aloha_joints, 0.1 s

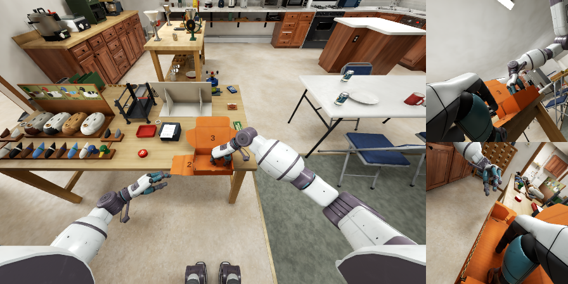R joints 38 34 -48 101 68 -68 -43, 552 -40 824, 1 0 -100, 9 100 0, 21, tips 21 29 154, 22 87 155, 8 54 93. L joints -13 38 -3 100 143 -50 -111, 445 247 833, 46 -69 -56, -35 44 -83, 25, tips 21 -26 153, 22 -89 154, 8 -54 93. Torso joints 559. Base. Head 0 50. Camera 116 0 1535, 64 0 -76, 0 -100 0
[-0.220, 0.657, -0.044, 1.741, 2.493, -0.867, -1.937, 0.21, 0.021, -0.026, 0.153, 0.022, -0.089, 0.154, 0.008, -0.054, 0.093, 0.669, 0.586, -0.829, 1.760, 1.184, -1.185, -0.754, 0.18, 0.021, 0.029, 0.154, 0.022, 0.087, 0.155, 0.008, 0.054, 0.093, 0.559, 0.000, 0.000, 0.000, -0.001, 0.872]

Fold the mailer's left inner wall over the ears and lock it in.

[-0.188, 0.521, 0.008, 1.624, 2.503, -1.045, -2.044, 0.22, 0.021, -0.025, 0.153, 0.022, -0.087, 0.155, 0.009, -0.054, 0.093, 0.669, 0.585, -0.831, 1.753, 1.181, -1.182, -0.760, 0.19, 0.021, 0.028, 0.153, 0.022, 0.087, 0.155, 0.008, 0.054, 0.093, 0.557, 0.000, 0.000, 0.000, -0.001, 0.871]
